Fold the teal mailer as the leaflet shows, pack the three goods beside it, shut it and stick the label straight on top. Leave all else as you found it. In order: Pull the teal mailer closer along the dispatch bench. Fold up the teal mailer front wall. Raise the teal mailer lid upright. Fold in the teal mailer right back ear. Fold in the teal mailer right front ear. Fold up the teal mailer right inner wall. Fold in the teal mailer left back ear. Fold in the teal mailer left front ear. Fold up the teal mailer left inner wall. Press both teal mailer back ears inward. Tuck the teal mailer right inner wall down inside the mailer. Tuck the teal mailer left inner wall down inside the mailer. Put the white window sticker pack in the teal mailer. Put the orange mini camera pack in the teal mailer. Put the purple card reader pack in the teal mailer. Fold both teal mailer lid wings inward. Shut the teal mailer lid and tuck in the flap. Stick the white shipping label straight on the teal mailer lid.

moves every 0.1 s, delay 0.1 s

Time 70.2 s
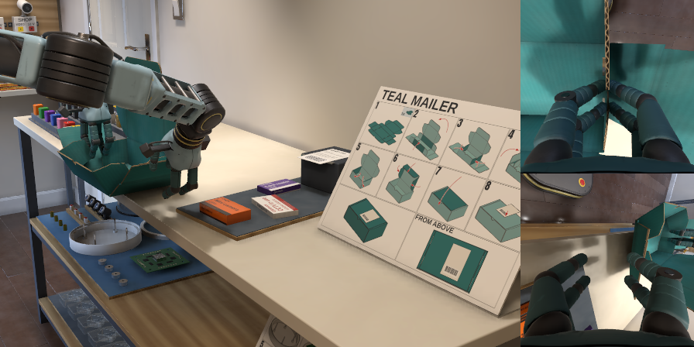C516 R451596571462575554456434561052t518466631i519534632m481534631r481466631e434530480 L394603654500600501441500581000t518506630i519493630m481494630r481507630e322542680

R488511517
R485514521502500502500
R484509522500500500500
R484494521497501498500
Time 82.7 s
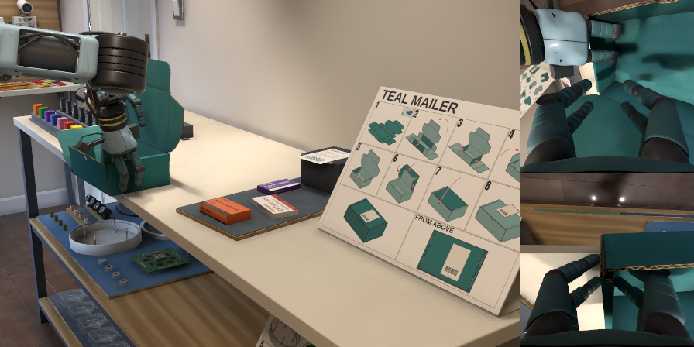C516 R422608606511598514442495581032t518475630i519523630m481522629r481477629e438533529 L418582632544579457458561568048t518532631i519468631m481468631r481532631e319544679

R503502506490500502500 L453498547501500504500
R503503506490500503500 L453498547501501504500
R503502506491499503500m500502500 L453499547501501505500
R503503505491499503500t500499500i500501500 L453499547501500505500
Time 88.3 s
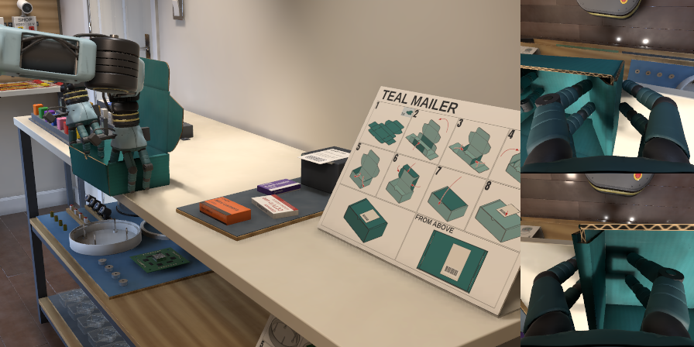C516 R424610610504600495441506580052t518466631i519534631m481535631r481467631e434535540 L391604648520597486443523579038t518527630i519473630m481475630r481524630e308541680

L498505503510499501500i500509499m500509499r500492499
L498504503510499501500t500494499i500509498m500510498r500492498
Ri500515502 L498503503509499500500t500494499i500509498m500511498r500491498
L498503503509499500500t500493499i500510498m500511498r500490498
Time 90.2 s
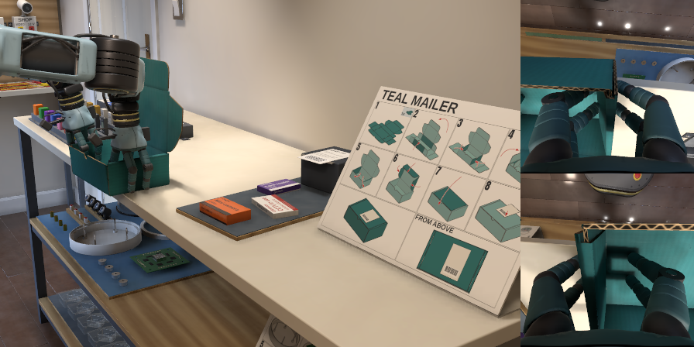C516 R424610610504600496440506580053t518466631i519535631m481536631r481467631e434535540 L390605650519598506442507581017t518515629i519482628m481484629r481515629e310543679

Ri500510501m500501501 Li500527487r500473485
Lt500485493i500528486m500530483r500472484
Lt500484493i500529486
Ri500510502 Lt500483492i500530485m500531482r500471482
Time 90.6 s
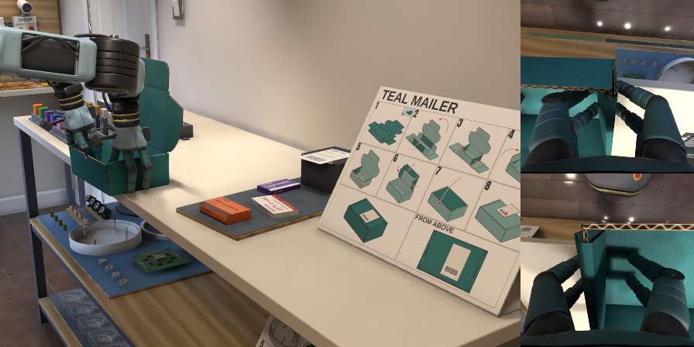C516 R424610610504600496441506580053t518466631i519535631m481535631r481467631e434535540 L390605650519598506442507581016t518515629i519483628m481484629r481515629e310543679

Ri500509502m500500502 Li500530484m500532481r500470481
Lt500483492i500526486r500470481
Li500519490m500524485r500472482
Lt500485492i500520489m500525484r500471481
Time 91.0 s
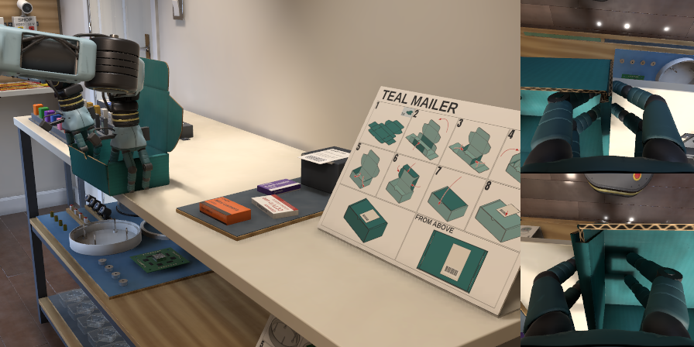C516 R424610610504600496440506580051t518466631i519534631m481534631r481467631e434535540 L389606651519598507441506581003t518511627i519492626m481491627r481511627e310543679

Lt500484492i500521488m500526483r500470480
Li500523487m500527482r500470479
R500510498m500502501
R501494499i500511501 Lt500488494i500517491m500522487r500475484
R501472499t500504500i500503501m500497500r500503500 Lt500491496i500513494m500518490r500479488
R500451501t500505500i500497500m500495500r500505501e503472502 Lt500493497i500510496m500515492r500482490
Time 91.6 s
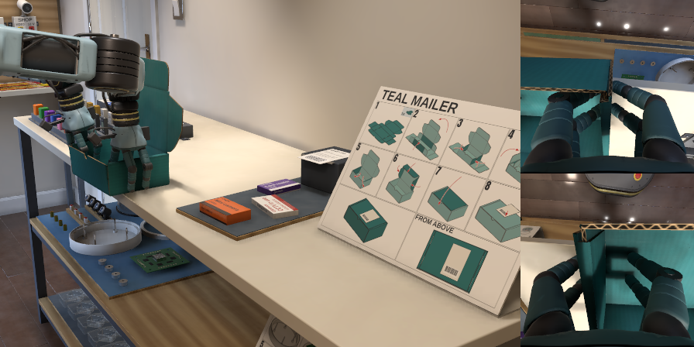C516 R424608610504600494441507580057t518467631i519540632m481535632r481467631e434534540 L389606651519598506442506581003t518511627i519491626m481491627r481511627e310543679

R499438502500500499500t500505500i500498499m500495499 Lt500494498i500508497m500514493r500483491
R496443509504500502500t500505500i500496499m500494499r500505500 Lt500495498i500507498m500513494r500484492
R493453520508500504500t500505500i500495499m500494499r500505500 Li500506498m500512495r500485493
R489467535514499507500t500505500m500495500r500506500 Lt500496498i500505498m500511495r500486493
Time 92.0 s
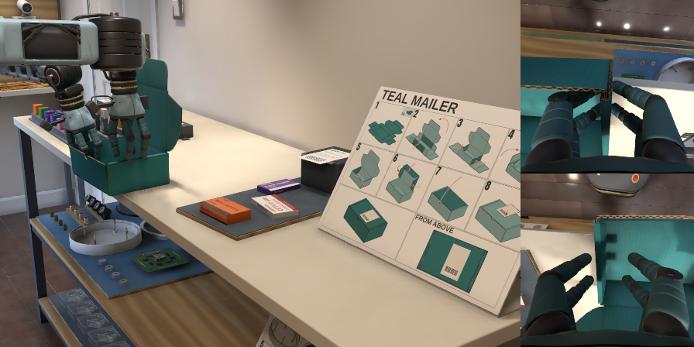C516 R424588613503600497441504580045t518473631i519534631m481528631r481473631e435524540 L389606651519598506442506581005t518512627i519490627m481490627r481511628e310542679

R486478547519499509500t500505500i500495500m500495500r500505500
R483487554522498511500t500505500i500495500m500495500r500505500 Lt500496499m500511495
R480493557524499511500t500505500i500495500m500495500r500505500 Li500505498r500487493
R477498556525499511500t500505500i500495500m500495500r500505500 Lt500497499m500510495
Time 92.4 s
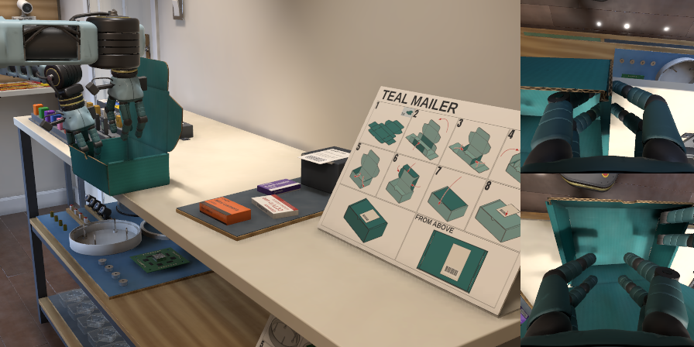C516 R418582631491598520440479578033t518479631i519529631m481523631r481479631e433526544 L389606651519598506442506581005t518512628i519490627m481490627r481511628e310542679

R474503555525499511500t500505500i500495500m500495500r500505500
R471506553525498511500t500505500i500495500m500495500r500505500 Li500504499r500487494
R471509551525499511500t500505500i500495500m500495500r500505500
R472514546522499510500t500505500i500495500m500495500r500505500
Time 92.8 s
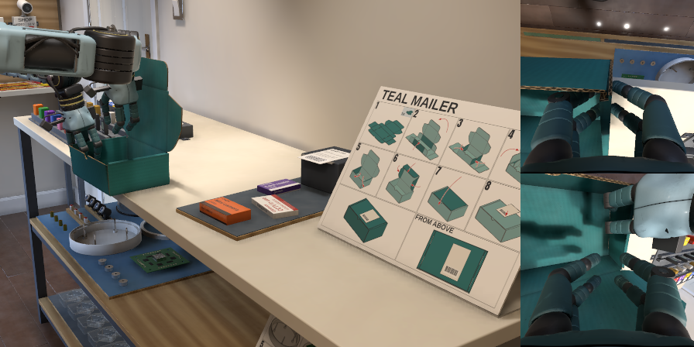C516 R408583651479587545444451567022t518485631i519523631m481517631r481484631e428534550 L389606651519598506442506581006t518512628i519490627m481490627r481511627e310542679

R475519539518499508500t500505500i500495500m500495500r500505500
R482520526512500505500t500505500i500495500m500495500r500505500 L500501498i500505498
R490518514507500502500t500505500i500495500m500495500r500505500 L500503498
R497515503t500505500i500495500m500495500r500505500 L500504498m500510496
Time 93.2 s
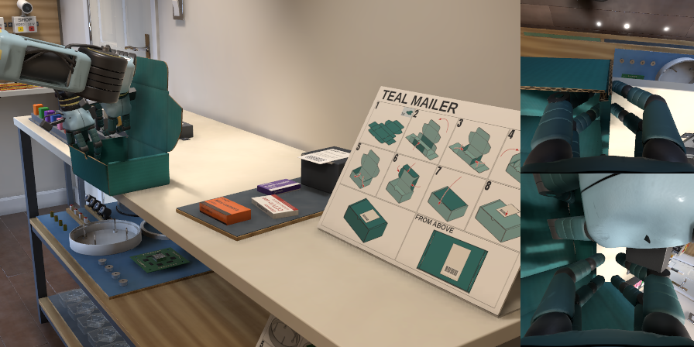C516 R402589662472577558448437558010t518491631i519518631m481511631r481490631e422542554 L389606651519598506442506581005t518512627i519490627m481490627r481511627e310542679

R500513498t500505500i500495500m500495500r500505500 L500505499
R501512497i500495500m500495500r500505500 L500506499
R502512496i500495500m500495500 L500507499i500504499
R502513497i500495500m500496500 L500508499
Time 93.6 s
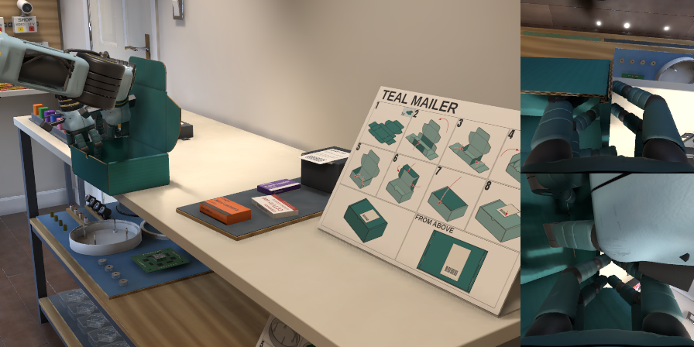C516 R402593662472576559448436557000t518500629i519513632m481508632r481495631e422544553 L389606651519598507442506581005t518511627i519490627m481490627r481510627e310543679

R502515497i500494500 L500509499
R501515498i500493499 L500509499r500488494
Ri500491498 Li500508496r500490496
R500512499t501492504i500493497m500493497r500498501
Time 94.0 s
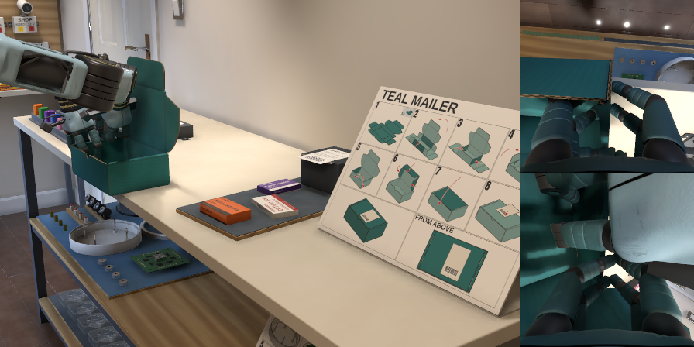C516 R402594661472575560448436556000t518505627i519515633m481511634r481500629e422545553 L389607651520598507442506581005t518511627i519490627m481490627r481510627e310543679

Rt501496502i500486494m500485493r500504498
Rt501499500i500478490m500478489r500510494
Rt501504498i500471485m500471484r500517490
Li500507497
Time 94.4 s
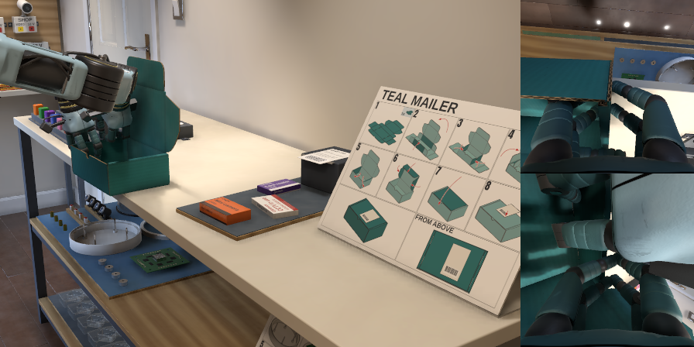C516 R402594661472575559448436557000t518507625i519515633m481510633r481502628e422545553 L389607651520598507441506581005t518512627i519490627m481490627r481510627e310543679

hold
R499508500t501502499
R499501499
R501492497i500472486r500515491
R507481483498495497500t501492503i500483492m500483491r500504497 L500505499
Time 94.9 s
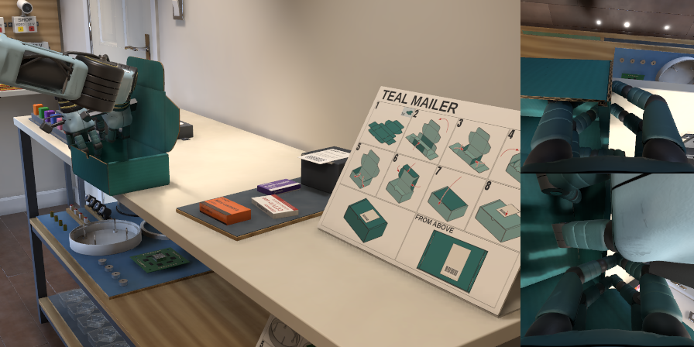C516 R402594661472576559448437557000t518505626i519513632m481510633r481501628e422544553 L389607651520598507442506581005t518512627i519490627m481490627r481510627e310543679

R515471467496490493500t500472507i500508499m500510499r500478504 L500504499
R521470451494485491500t500456505i500529499m500531498r500460503 L507503504
R524476443493483490500i500533500m500534499r500459502 L515503510500501501500
R526482439492482490500t500475499 L521504515500502500500
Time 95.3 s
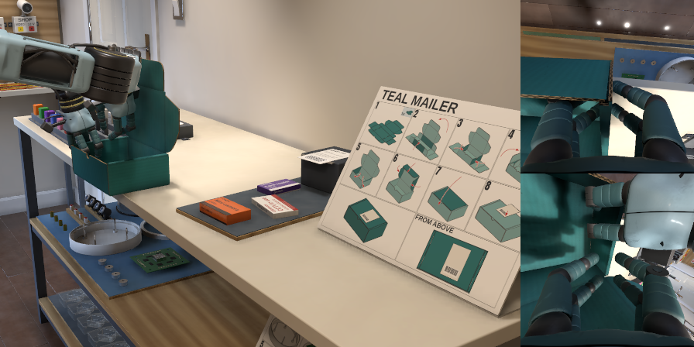C516 R408585647472581551435445552048t518467633i519531632m481531633r481471632e431539543 L391607652519598507442506581005t518512627i519490627m481490627r481510627e311543679

R527486438492482490500 L524504517500503500500t500496499
R526489436492483490500 L524504518
R524491436492483490500 L524504518500502500500
R521494434492483490500 L524504518500502500500
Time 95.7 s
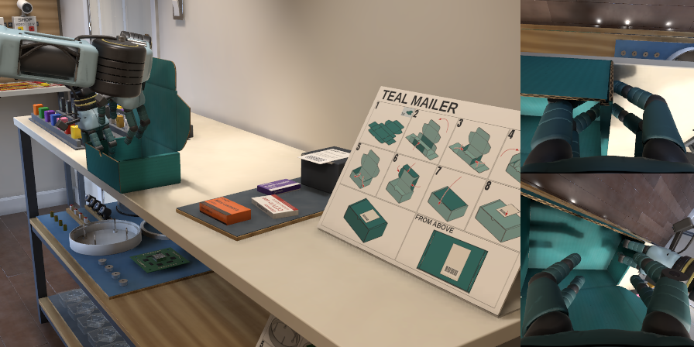C516 R417581626474588539420458542071t518457631i519543631m481543631r481457631e438534528 L399607658520598506444506583005t518512628i519490627m481490628r481510627e316545679

R519496434491482490500 L523504517500502500500t500497499i500505498m500509496r500492497
R517499433491482490500 L516504513500502501500t500499500i500502499m500503499r500497499
R516500432491483490500 L509504507t500501500i500499500m500499500r500501500
R515501432491483490500 Lt500503500i500497500m500497500r500503500
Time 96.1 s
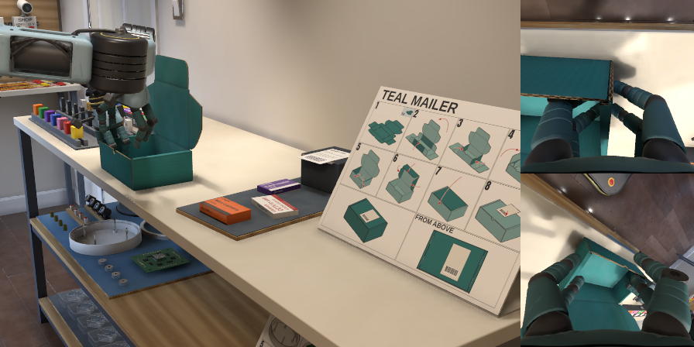C516 R424580603478594526408471528071t518456631i519543631m481543631r481457631e441530513 L406607663519598505446506584007t518512628i519490627m481488628r481511627e321546678

R514501431492483490500 L500501500t500505500i500495500m500496500r500505500
R514500431492482490500 L496486498t500512502i500487502m500487502r500513502
R514500431492482489500 L493469497t500511502i500486503m500487502r500513503
R514501431491483489500e490488453 L490456497t500509502i500489503m500489502r500511503
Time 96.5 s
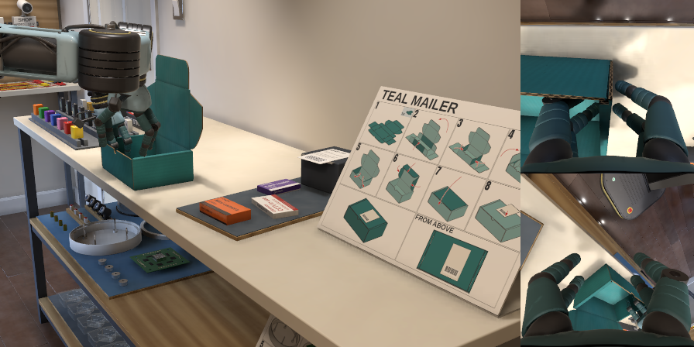C516 R429581580486598514402485510071t518456631i519543631m481543631r481457631e440527496 L405604663519598505446506584027t518522629i519480629m481479629r481521628e320545679

R514501431491483489500 L488452498500501501500t500505502i500493503m500494502r500507503e493480507
R514501431491483490500 L485451497499504503500e493480506
R513500434492484491500 L481451496499507504500t500502501m500498501
R509501451494488493500 L477455489499511507500i500499500r500501500
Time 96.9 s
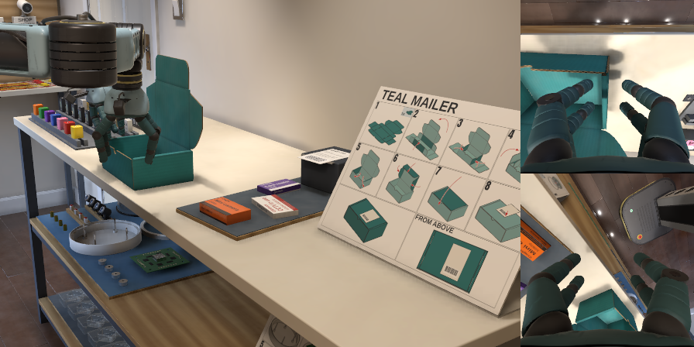C516 R434581557497600504400497492071t518456631i519543631m481543631r481457631e434523478 L400588662517598504449505586039t518528631i519473631m481473631r481527631e317538681

L474457482499513508500
R501500491 L473459474499515509500
L473461468499515510500
L473462464499515510500
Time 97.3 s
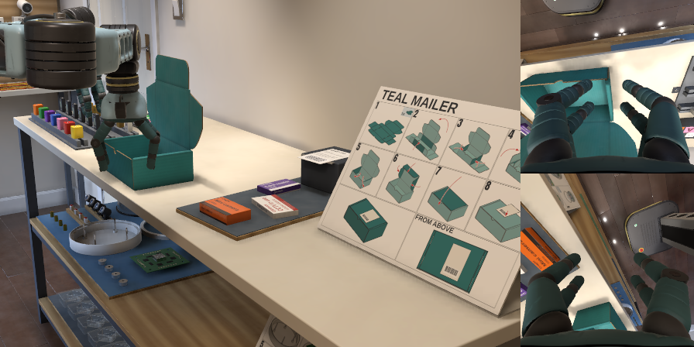C516 R436581550500600501401500486071t518456631i519543631m481543631r481457631e431523474 L391573654509600502463502593039t518528631i519472631m481473631r481528631e317534682

R499500499499500500500 L474464463499515510500e516490502
L480474473499511507500e513490501
L489486485
hold
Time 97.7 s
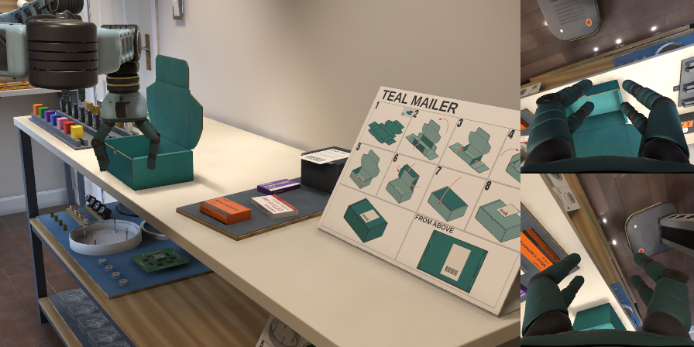C516 R435581550500600500401500486071t518456631i519543631m481543631r481457631e431523474 L384564645501600501476500597039t518528631i519472631m481473631r481528631e321531682

hold
hold
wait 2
R499500498 L498499499
R498499498
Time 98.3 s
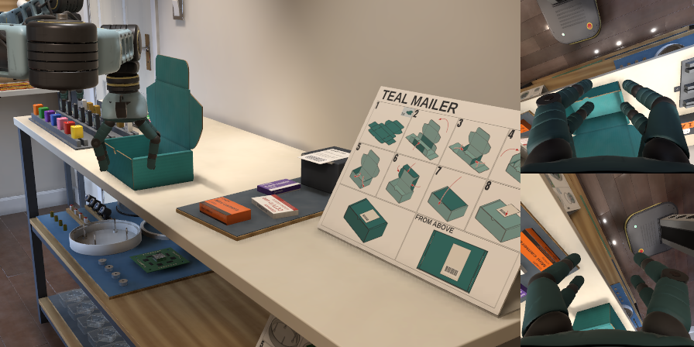C516 R435581550500600500401500486071t518456631i519543631m481543631r481457631e431523474 L384563644500600500477500597039t518528631i519472631m481473631r481528631e321531682

R498499498
L498500499
hold
hold
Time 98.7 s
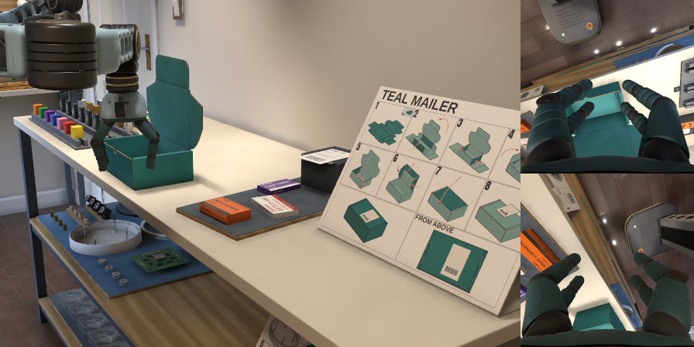C516 R435581550500600500401500486071t518456631i519543631m481543631r481457631e431523473 L384563644500600500477500597039t518528631i519472631m481473631r481528631e321531682

hold
B501500502
B504501513
B510504530
B515506548
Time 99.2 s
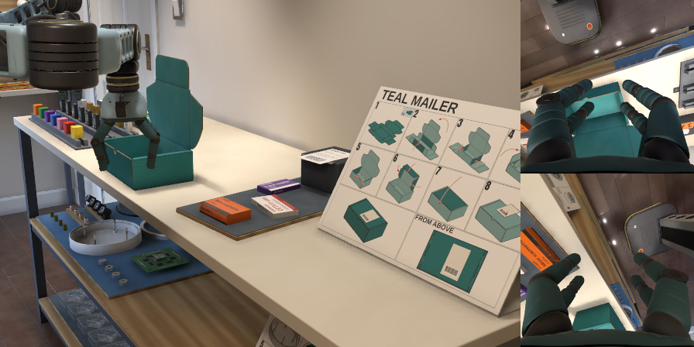C516 R436581552500600500401500484071t518456631i519543631m481543631r481457631e435523479 L382563646500600500474500597039t518528631i519472631m481473631r481528631e318531683

B519508560
B520508565
B520508561
R498499498 B516506551
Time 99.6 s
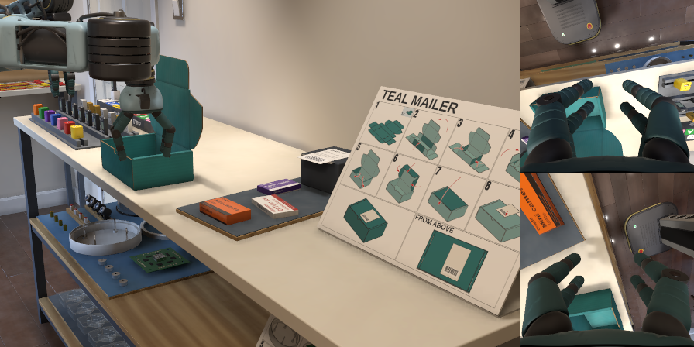C516 R440581578500600500405500467071t518456631i519543631m481543631r481457631e452523505 L371564661500600500458500591039t518528631i519472631m481473631r481528631e300531686

B511504534
B505502516
hold
hold
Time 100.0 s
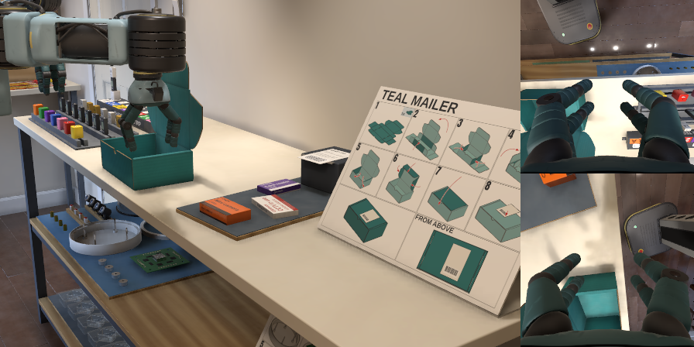C516 R440581590500600500409500459071t518456631i519543631m481543631r481457631e457523515 L364564667500600500451500587039t518528631i519472631m481473631r481528631e294531686

hold
hold
hold
hold
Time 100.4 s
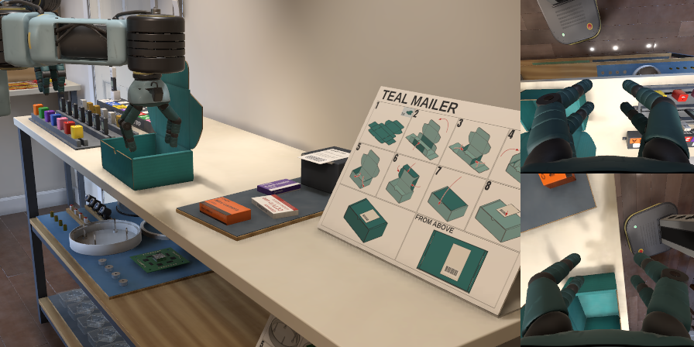C516 R440581590500600500409500460071t518456631i519543631m481543631r481457631e457523515 L365563667500600500451500587039t518528631i519472631m481473631r481528631e294531686

hold
hold
R520501492
R542502486
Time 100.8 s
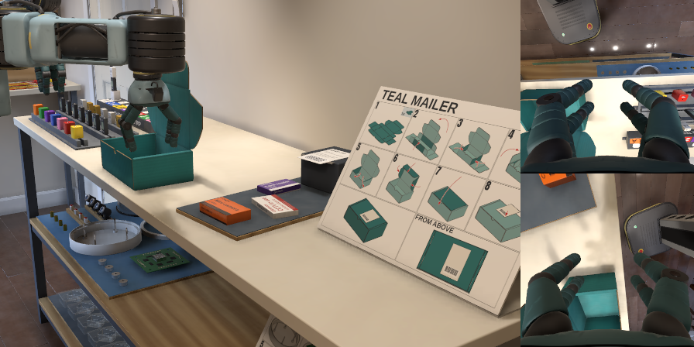C516 R440581590500600500409500459071t518456631i519544631m481543631r481457631e457523515 L365563667500600500451500587039t518528631i519472631m481473631r481528631e294531686

R559503481
R563503479
R563503478
R563502478
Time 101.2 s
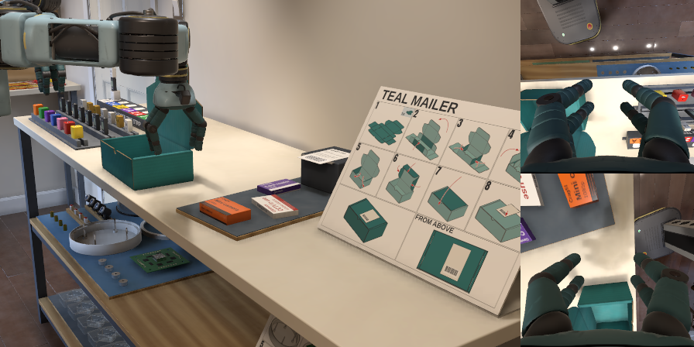C516 R459582584499600500409499460071t518456631i519544631m481543631r481457631e454524507 L365563667500600500451500587039t518528631i519472631m481473631r481528631e294531686

R562502479
R563503479
R563503479
R563503479
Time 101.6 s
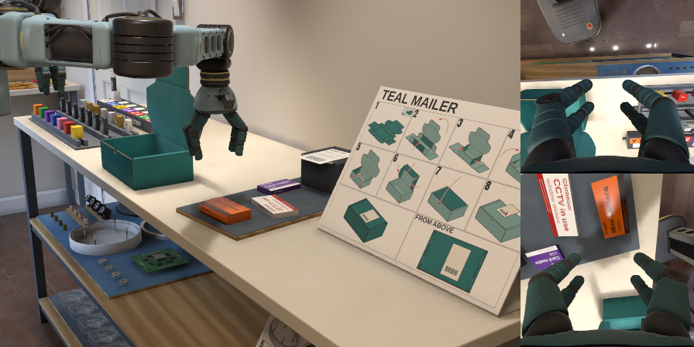C516 R481583577499600500409499460071t518456631i519544631m481543631r481457631e453524506 L365563667500600500451500587039t518528631i519472631m481473631r481528631e294531686

R563502479
R559502480e507499516
R541501486500499498500e505497512
R521500492
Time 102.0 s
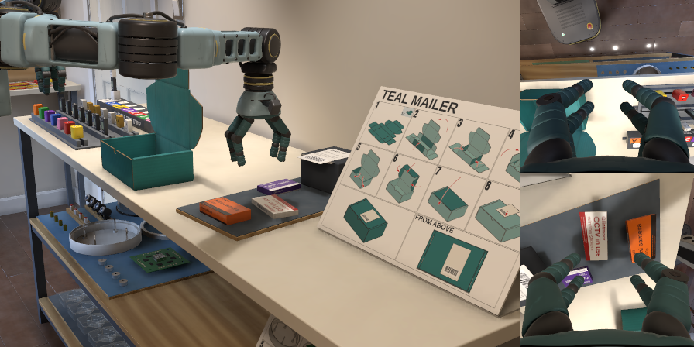C516 R502584570499600500409499460071t518456631i519544631m481543631r481457631e455524510 L365563667500600500451500587039t518528631i519472631m481473631r481528631e294531686

hold
R500499499500500499500
hold
hold
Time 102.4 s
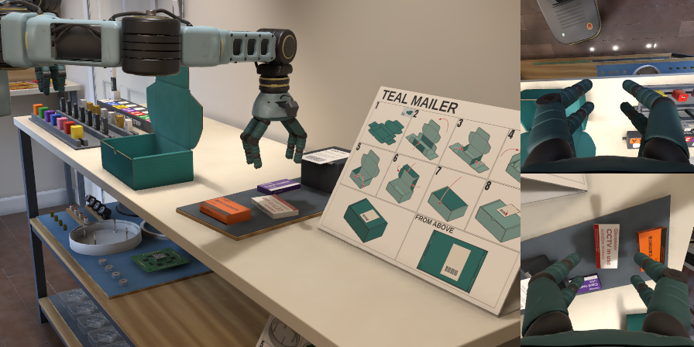C516 R505584569500600500409500459071t518456631i519544631m481543631r481457631e455524511 L365563667500600500451500587039t518528631i519472631m481473631r481528631e294531686

R499517500t500499500i500501500m500501500r500499500
R499535500
R499548499
R499549499
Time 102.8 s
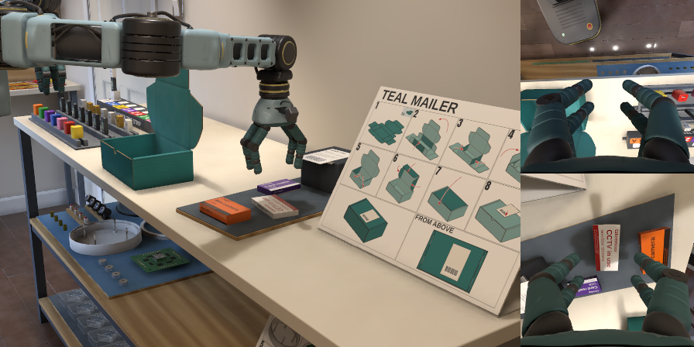C516 R505592569500600500409500459072t518456631i519544631m481544631r481456631e456526512 L365563667500600500451500587039t518528631i519472631m481473631r481528631e294531686

R499544499
R499538498
R499524499
R499512499
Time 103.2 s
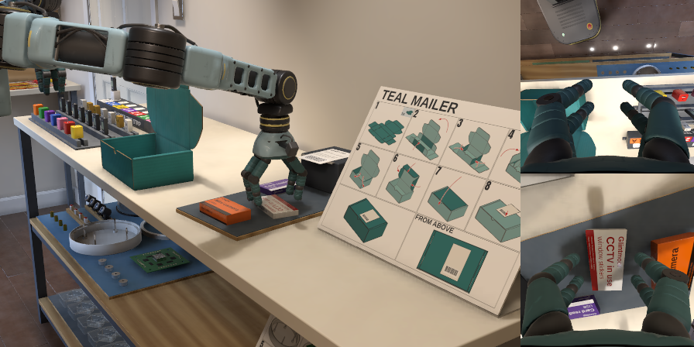C516 R505607568500600500409500459072t518456631i519544631m481544631r481456631e456530514 L365563667500600500451500587039t518528631i519472631m481473631r481528631e294531686

hold
Rt500504500i500495500m500496500r500505500
hold
Rt500504500m500496500r500505500
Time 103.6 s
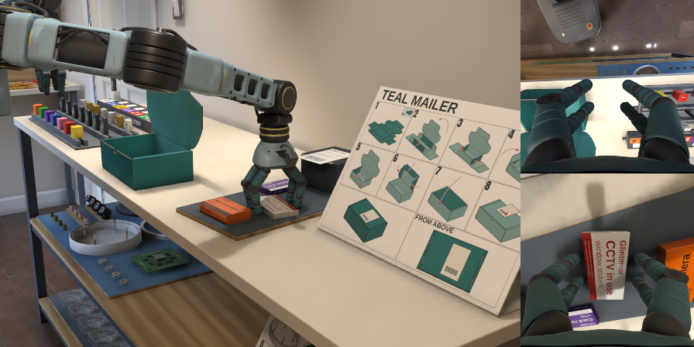C516 R505609568500600500409500459069t518457631i519543631m481543631r481458631e456530514 L365563667500600500451500587039t518528631i519472631m481473631r481528631e294531686

Rt500505500i500495500m500496500r500505500
Rt500505500i500495500m500495500r500505500
Rt500505500i500495500r500505500
Rt500505500i500495500m500495500r500505500
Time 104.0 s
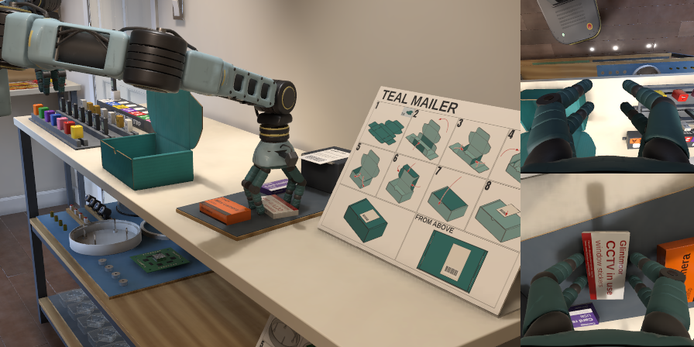C516 R505609568500600500409500459058t518463631i519537631m481538631r481463631e456530514 L365563667500600500451500587039t518528631i519472631m481473631r481528631e294531686

Rt500505500i500495500m500495500r500505500
Rt500505500i500499500m500495500r500505500
Rt500501500i500499500m500499500r500501500
Rt500504499i500492499m500493499r500507499
Rt500508499i500485498m500487498r500512498
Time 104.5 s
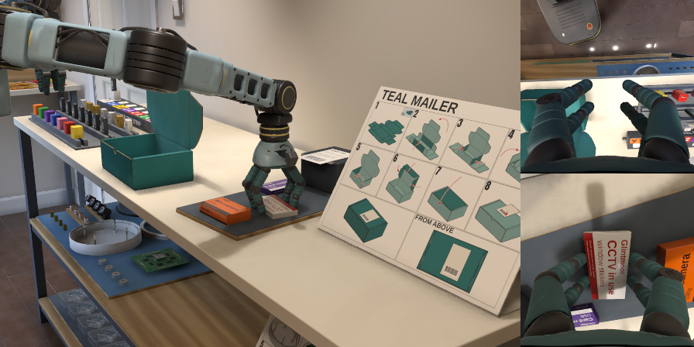C516 R505609568500600500409500459051t518467631i519534631m481535631r481467631e456530514 L365563667500600500451500587039t518528631i519472631m481473631r481528631e294531686

Rt500510498i500482497m500483497r500516497
R499499500
Ri500484497m500485497
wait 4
R498498500
hold
hold
R499499500
